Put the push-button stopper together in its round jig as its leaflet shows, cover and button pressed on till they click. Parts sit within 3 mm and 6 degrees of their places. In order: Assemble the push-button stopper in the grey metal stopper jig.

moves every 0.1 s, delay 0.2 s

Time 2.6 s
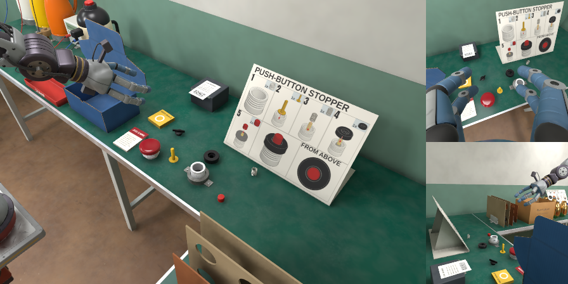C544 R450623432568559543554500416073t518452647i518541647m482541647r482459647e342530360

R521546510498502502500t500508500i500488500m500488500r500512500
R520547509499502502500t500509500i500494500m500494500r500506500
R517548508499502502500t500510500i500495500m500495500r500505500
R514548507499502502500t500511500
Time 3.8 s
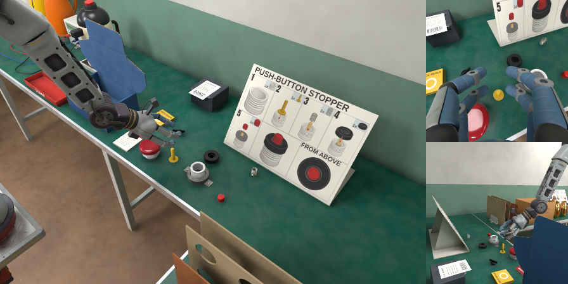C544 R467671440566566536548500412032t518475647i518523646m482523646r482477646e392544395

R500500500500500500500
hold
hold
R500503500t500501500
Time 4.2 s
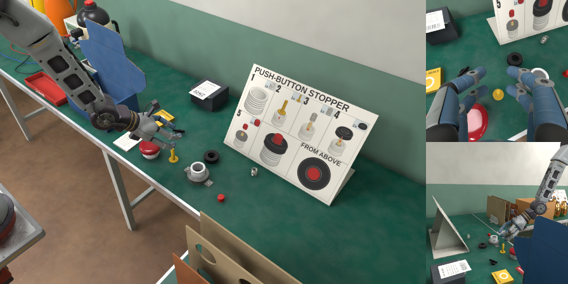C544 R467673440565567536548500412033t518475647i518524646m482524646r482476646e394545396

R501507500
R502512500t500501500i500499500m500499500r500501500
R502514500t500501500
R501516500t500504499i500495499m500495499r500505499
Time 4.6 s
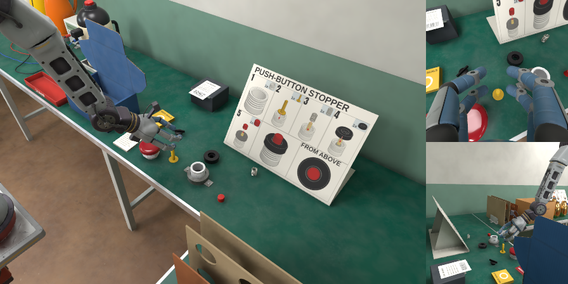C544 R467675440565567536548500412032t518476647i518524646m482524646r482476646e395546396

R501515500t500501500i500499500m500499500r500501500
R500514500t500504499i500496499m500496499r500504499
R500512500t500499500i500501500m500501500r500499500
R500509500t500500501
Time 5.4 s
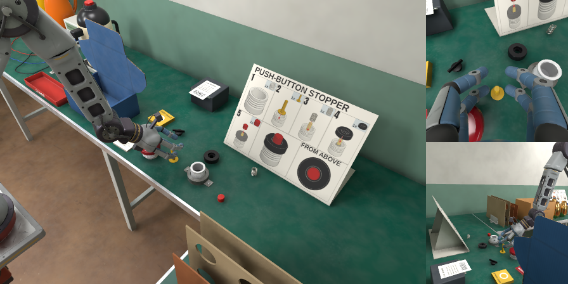C544 R468684440565567536548500412027t518478647i518522646m482522646r482478646e403553401

hold
Rt500503500i500498500m500498500r500502500
Rt500506500i500495500m500495500r500505500
Rt500506500i500495500m500495500r500505500
Rt500506500i500495500m500495500r500505500
Rt500506500i500495500m500495500r500506500
Rt500506500i500495500m500495500r500505500
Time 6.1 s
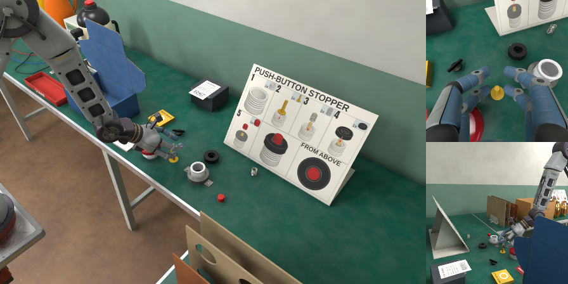C544 R468684440565567536548500412019t518483647i518518647m482518647r482482647e403553401

Rt500506500i500494500m500494500r500506500
Rt500506500i500494500m500494500r500506500
Rt500505500i500494500m500499500r500501500
Ri500494500
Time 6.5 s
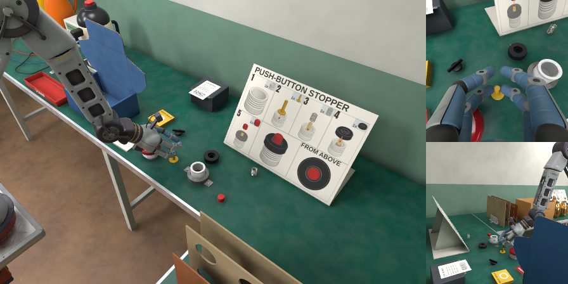C544 R468684440565567536548500412006t518491647i518512647m482513647r482487647e403553401

R500499500t500502499i500497499m500494498r500506498
R500491500t500506496i500492495m500487495r500513495
R501482500i500492495
R504471497500502500500t500504498i500496498m500492497r500508497
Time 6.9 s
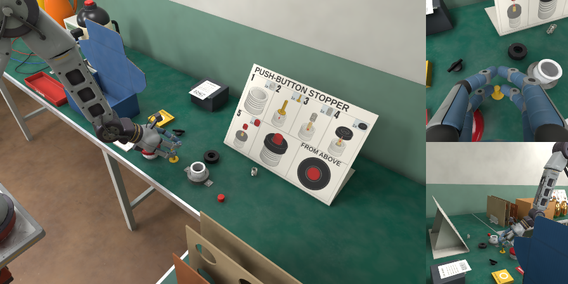C544 R468684440565567536548500412000t518494647i518508648m482513648r482488648e403553401

R510466492500504500500t500503499
R520466482500505500500
R530474473500505500500t500503499i500496498
R534486469500505500500
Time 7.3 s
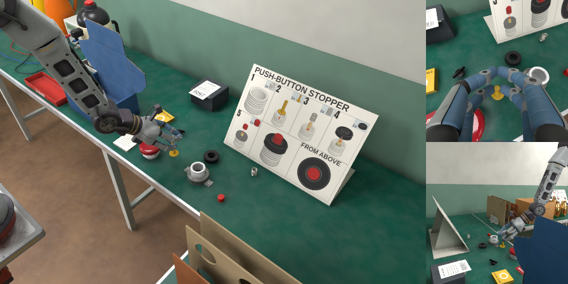C544 R469674439566566534546500411000t518495646i518508646m482512647r482489647e395546396

R534496470500505500500
R529504474499504500500
R523506479499503500500
R515508487t500502498i500496498
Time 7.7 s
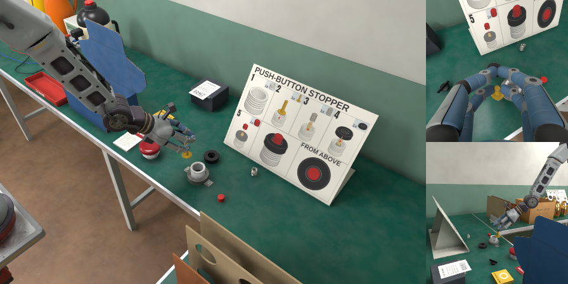C544 R482667427568567530540500408000t518495646i518508646m482512647r482489647e396544388

R509509492
R504506497t500502499
Ri500497499
R500500500
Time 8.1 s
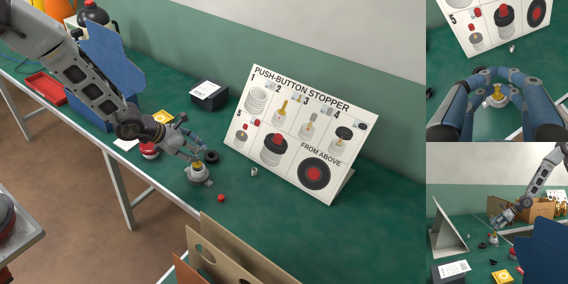C544 R490670421569567528537500407000t518495646i518508646m482512647r482489647e402547386

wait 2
R499502500
R499504501
R499506501
R500505501
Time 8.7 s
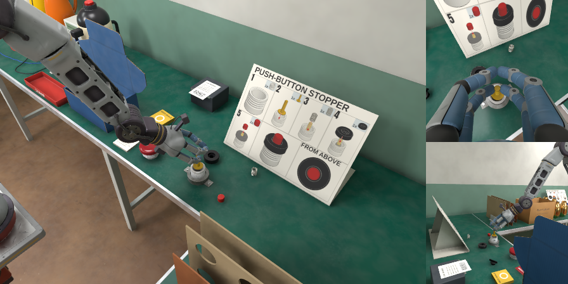C544 R490671421569567527537500407000t518495646i518508646m482512647r482489647e403547386

R500505500
R500505500
R500506500
R500506500
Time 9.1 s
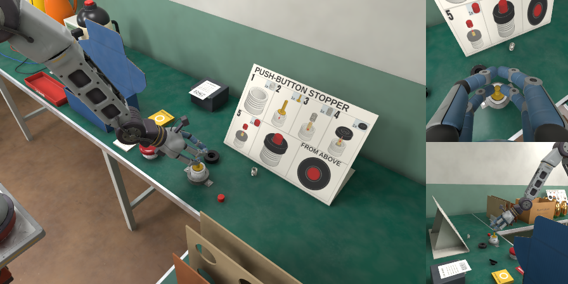C544 R490673421569567527537500407000t518495646i518508646m482512647r482489647e404548387

R500505500
R500505500
R500505500
R500505500
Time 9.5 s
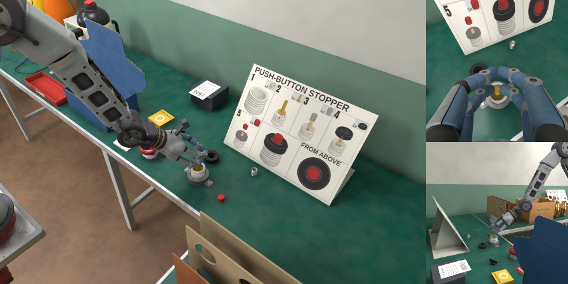C544 R490675421569567527537500407000t518495646i518508646m482512647r482489647e406550387

R500505500
R500506500
R500506500
R500505500
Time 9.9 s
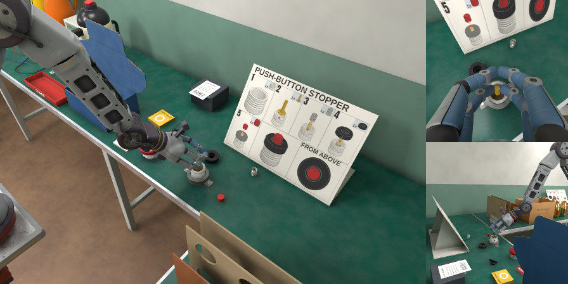C544 R490677421569567527537500407000t518495646i518508646m482512647r482489647e407551388

R500505500
R500505500
hold
hold
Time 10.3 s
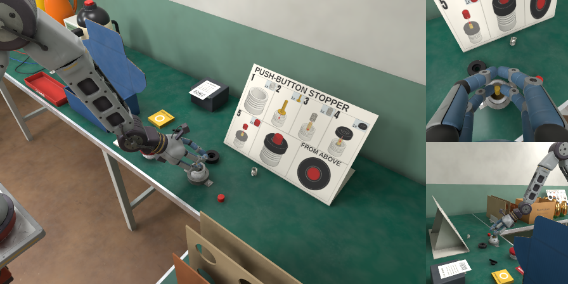C544 R490680421569567527537500407000t518495646i518508646m482512647r482489647e409552389

hold
Rt500501499i500498499m500494497r500506497
Rt500494500i500505500m500500499r500500499
Rt500486500i500512500m500507499r500493499
Rt500484501i500514501m500509500r500490500
Rt500489501i500510501m500509500r500490500
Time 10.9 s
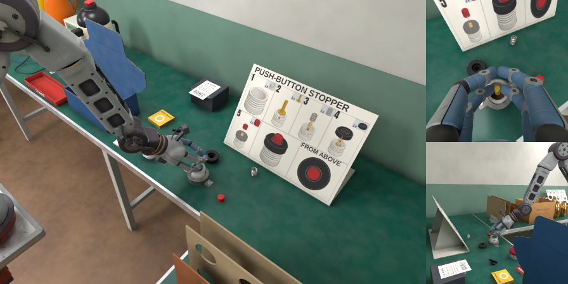C544 R490680421569567527537500407000t518494646i518509646m482512647r482488647e410553389

Rt500496500m500505500r500495500
hold
hold
hold
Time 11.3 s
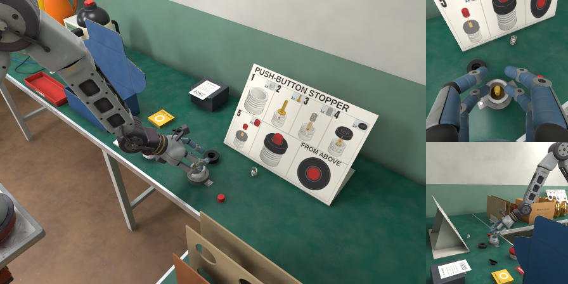C544 R490680421569567527537500407026t518479647i518521647m482522647r482478647e410553389

hold
R500493500t500496500i500503500m500503500r500496500
R503485500t500493500i500507500m500506500r500493500
R513480500i500506500r500494500
R524482501501501499500
R535487502501502499500
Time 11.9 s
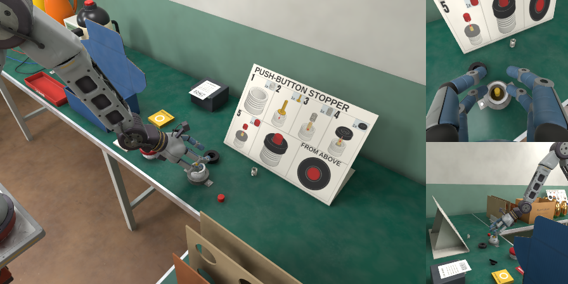C544 R491677421569567527537500407035t518474646i518525647m482525647r482474647e408551388

R542493503501502498500
R547497502500502498500
R547499502500503498500
R546500503501503498500
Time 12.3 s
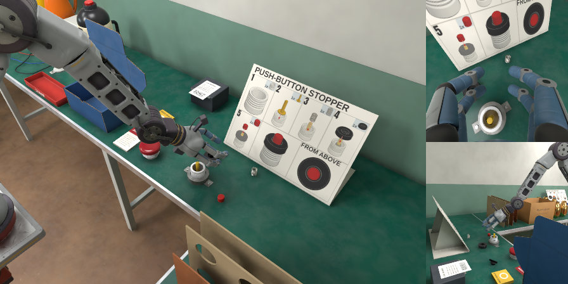C544 R506672422571565527535500406040t518472646i518528647m482528647r482472647e410553387

R545502503501502498500
R542506502501502498500
R537510502501502498500
R527515502
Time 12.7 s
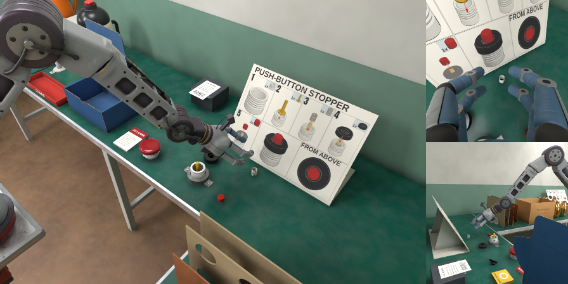C544 R525672423573564525532500405040t518472646i518528647m482528647r482472647e419560388

R518517501
R510516500
R504512500
R501507500
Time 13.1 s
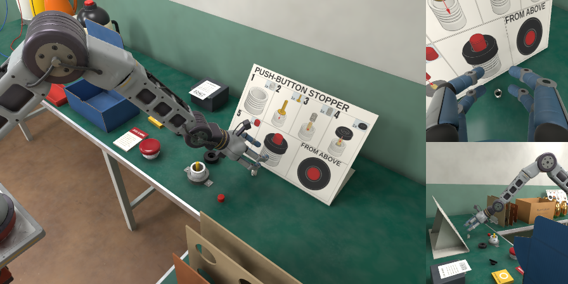C544 R536678424574562524530500405040t518472646i518528647m482528647r482472647e427569389

hold
hold
hold
R500504500t500502499i500497499m500497499r500503499
